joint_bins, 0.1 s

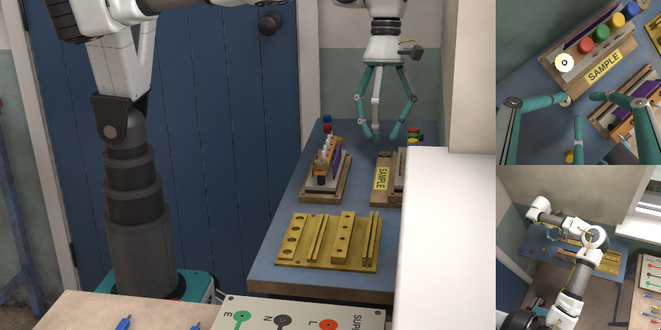R joints 107 13 -108 95 98 -89 -124, 588 -20 61, -2 -26 -97, -92 -36 12, 41, tips 0 -27 200, 23 14 199, -23 14 200. Torso joints 280. Base. Camera 668 -1287 569, -25 88 -41, 97 25 -7

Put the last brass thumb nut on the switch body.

126 128 127 127 126 129 127 60 128 128 128 128 128 128 128 128 128 128 128 128 128
